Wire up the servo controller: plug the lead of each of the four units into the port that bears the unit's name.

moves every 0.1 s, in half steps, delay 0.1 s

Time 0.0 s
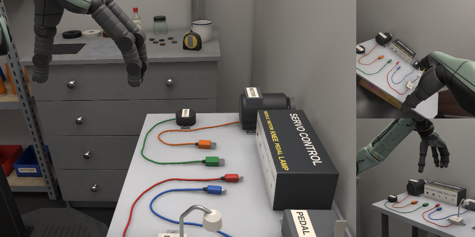C528 R468539361500600500600500499115t519487648i527625649m505626650r484626645e402535413

hold
Rm500498500
Ri497500500m500477498r500488501
Ri495500500m501448482r500451492
Ri493500499m502435455r502430465
Rm502452449r503439438
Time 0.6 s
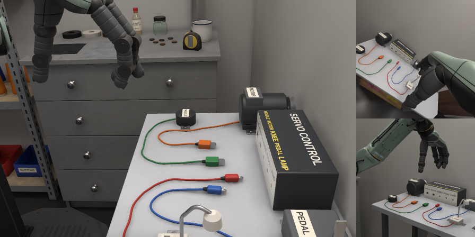C528 R468539361500600500600500498092t519487648i522624649m506573631r483577636e402535413

Rm502479463r504471444
Rm501495485
Rm501498492
Rm500500495
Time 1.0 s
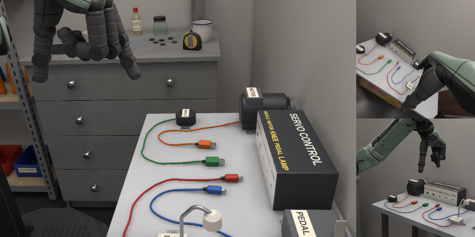C528 R468539361500600500600500498080t520487647i520621650m508552594r487548581e402535413

Rm500500496r500500499 B504500500
B515500500
B528500500
B540500500
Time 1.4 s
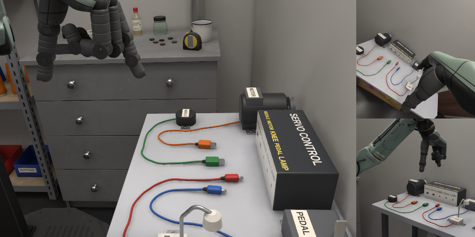C528 R474538361501600500600499498080t520487647i520621650m508552590r487548580e408535412

B547500500
B549500500
B546500500
B538500500
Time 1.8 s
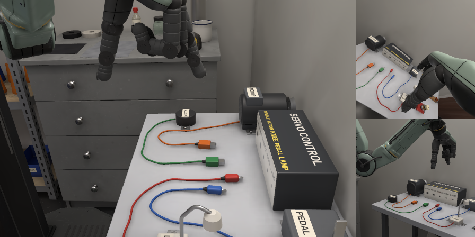C528 R496539360500600500600500499080t520487647i520621650m508552590r487548580e429535412

B527500500
B513500500
hold
hold
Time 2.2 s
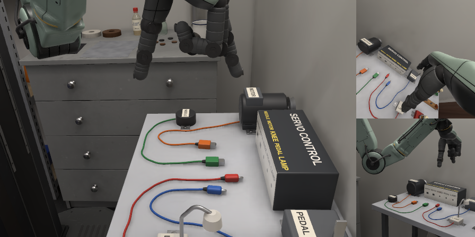C528 R504539360499600500600501499080t520487647i520621650m508552590r487548580e437535412

hold
hold
hold
hold
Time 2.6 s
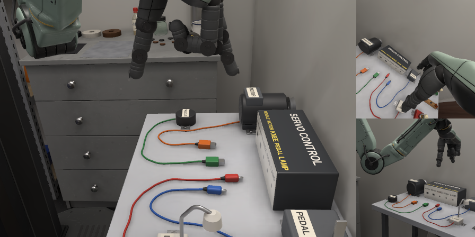C528 R503539360500600500600500498080t520487647i520621650m508552590r487548580e436535412

hold
R500508504498492501500t500501500i499500500
R505520509496482502500t500504501i500497500
R511530512495474503500t500507501i500494500
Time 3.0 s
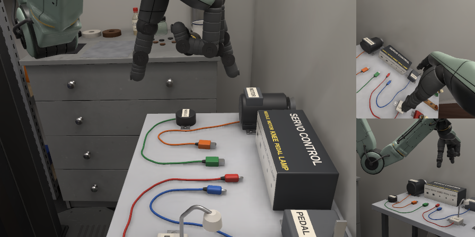C528 R503541361499600499600501505078t520488648i519620650m508552590r487548580e437536412

R513534516493468504500t500509501i500491500
R509536518493466504500t500511501i500490500
R509538518492466502500t500511500i500490500
R509538518494464501500t500511500i500489500
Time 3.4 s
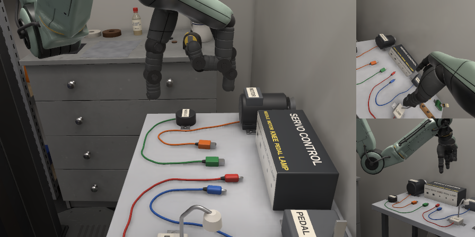C528 R506549364498600492595504530060t520501649i520607650m508552590r487548580e437536414

R509538518494464501500t500510500i500489500
R511538517493466499500t500510500i500489500
R511538517495466498500t500510500i500489500
R509538518496464497500t500509500i500489500
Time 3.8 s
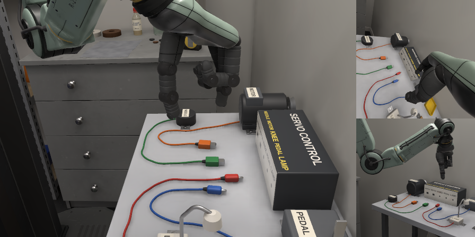C528 R508558368501599487583506555040t520513649i520593650m508552590r487548580e438536416

R508538516496464496500t500509500i500489500
R508538516496466496500t500510500i501489500
R508538516497466495500t500510500i501489500
R508538516496464493500t500510500i501494500
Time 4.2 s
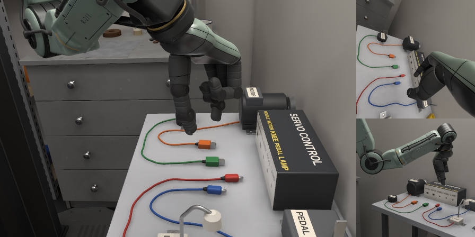C528 R510567372508599486566506575022t520525649i521580650m508552590r487548580e438536416

R508538516496466493500t500511500i500496500
R508538516498466492500t500504499i500494499
R508538516497466490500t501518495i503479494m500500497r500500497
R507538514499466489500t500502500i499500500m500501500r499500500
